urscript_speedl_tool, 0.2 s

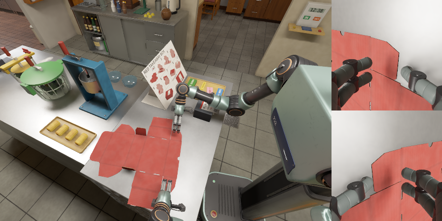R 56 764 506, -12 79 -60, -13 -62 -78, 39, tips 0 -28 145, 12 28 147, -12 28 147. L -6 763 177, 11 79 61, -15 62 -77, 39, tips 0 28 146, 12 -28 146, -12 -28 146. Base. Camera 796, -1 76 65, 100 1 0

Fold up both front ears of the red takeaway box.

speedl(in_tool([-0.001, -0.001, 0.005, 0.00, 0.00, 0.00]), a=5) # right
rq_move(174) # right
set_thumb([0.000, 0.000, 0.000]) # right
set_index([0.000, 0.000, 0.000]) # right
set_middle([0.000, 0.000, 0.000]) # right
speedl(in_tool([-0.003, 0.002, 0.004, 0.00, 0.00, 0.00]), a=5) # left
rq_move(174) # left
set_thumb([0.000, 0.000, 0.000]) # left
set_index([0.000, 0.000, 0.000]) # left
set_middle([0.000, 0.000, 0.000]) # left
set_base([0.000, 0.000, 0.00])
